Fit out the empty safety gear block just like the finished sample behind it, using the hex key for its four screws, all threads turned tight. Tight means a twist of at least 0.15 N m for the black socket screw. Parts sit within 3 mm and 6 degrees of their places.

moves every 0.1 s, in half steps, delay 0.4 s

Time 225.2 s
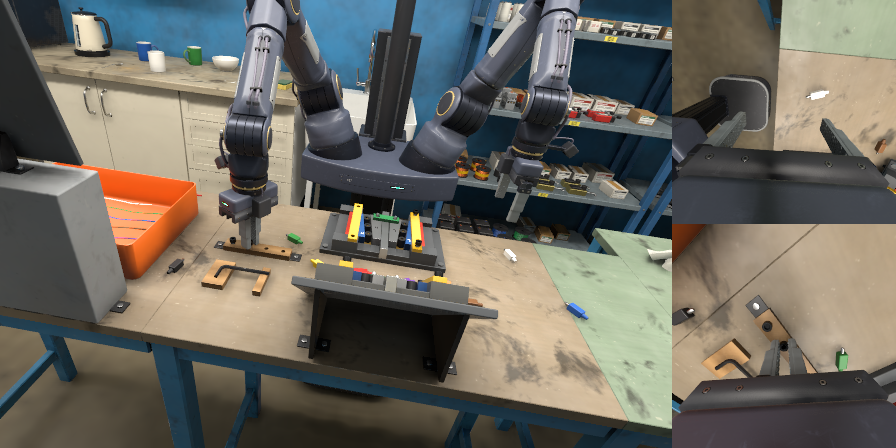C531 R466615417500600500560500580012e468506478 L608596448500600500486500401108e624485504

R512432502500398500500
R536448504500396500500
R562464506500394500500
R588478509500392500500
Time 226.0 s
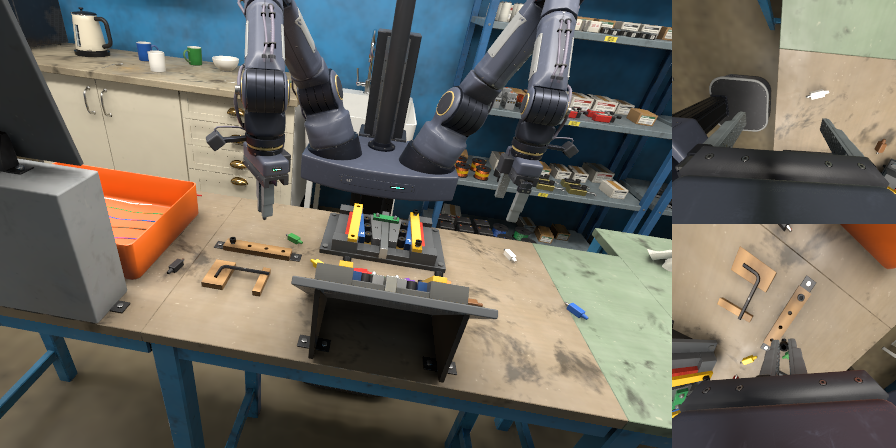C531 R476595418500600500441500581012e462501487 L608596448500600500486500401108e624485504

R604494511500396500500e532512472
R594498509500406500500
R576504507500424500500
R546514506500452498500
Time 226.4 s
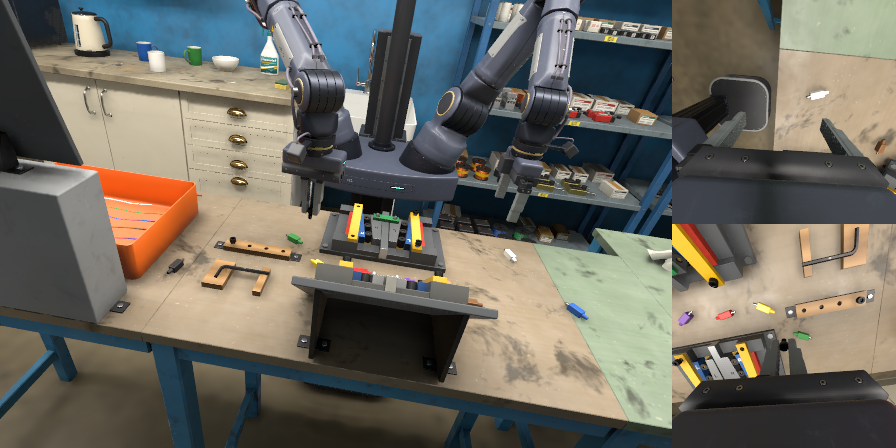C531 R501594420500600500400500505012e467502482 L608597448500600500486500401108e624485504

R520522504500476498500
R506520504
R502514502
hold
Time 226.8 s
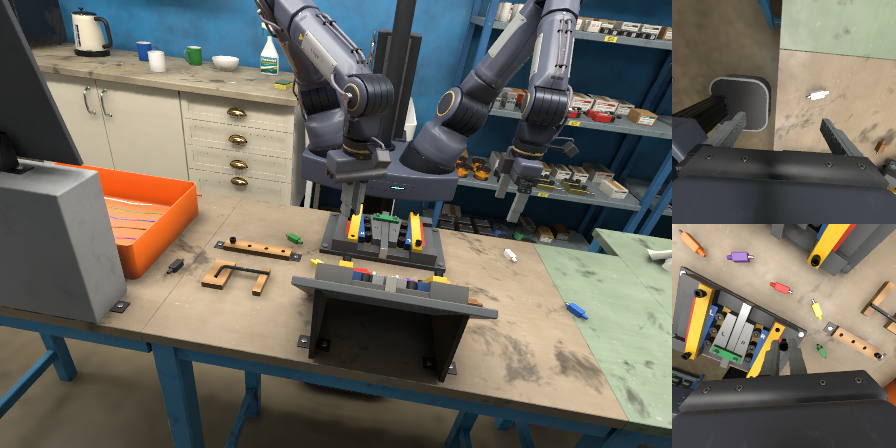C531 R518595421500600500413500451012e472505477 L608597448500600500486500401108e624485504

R498500502
hold
hold
hold
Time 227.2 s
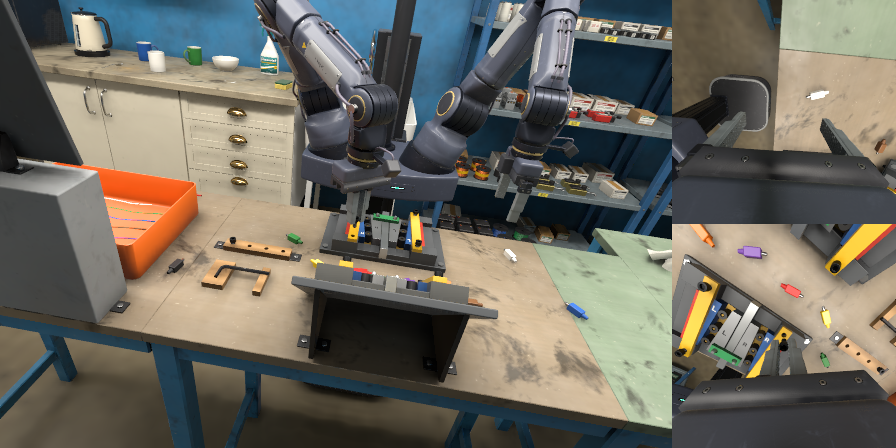C531 R519598421500600501415500447012e472507475 L608597448500600500486500401108e624485504

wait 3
R500500502
R500504502
R500508502
R500508504
R500508504
R498510502
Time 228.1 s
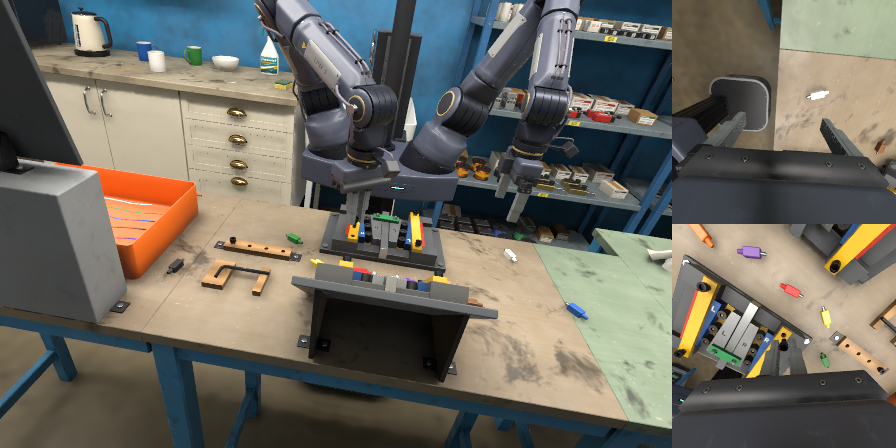C531 R519598421500600501415500448012e472507475 L608597448500600500486500401108e624485504

R498510502
R498508502
R500508502
R500508502
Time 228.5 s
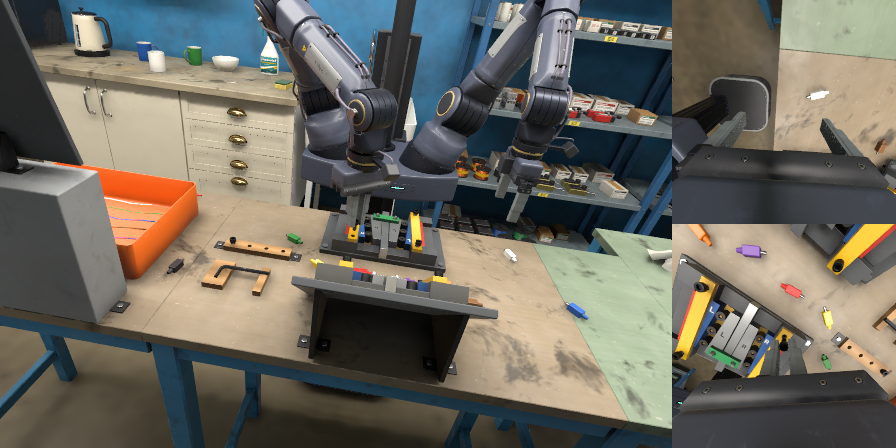C531 R519600421500600500415500448012e473508475 L608597448500600500486500401108e624485504

R500510502
R498508502
R498508502
R498508502
